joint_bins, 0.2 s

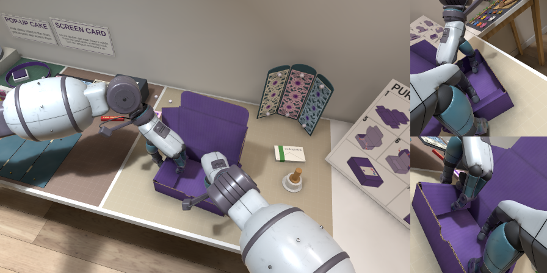R joints 53 61 -60 113 33 -44 35, 648 -257 26, 13 -2 -99, 90 41 11, 25, tips 21 27 153, 22 89 155, 9 54 93. L joints 74 21 -71 84 83 -63 -46, 660 -117 43, 0 0 -100, 12 99 0, 19, tips 21 -34 153, 22 -92 155, 9 -55 93. Torso joints 513. Base. Camera 236 -320 745, 62 14 -77, 26 -97 3

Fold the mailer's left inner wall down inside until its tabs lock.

128 128 128 128 128 128 128 57 128 128 128 128 128 128 128 128 128 132 126 123 128 120 122 136 33 128 127 128 128 128 128 128 128 128 128 128 128 128
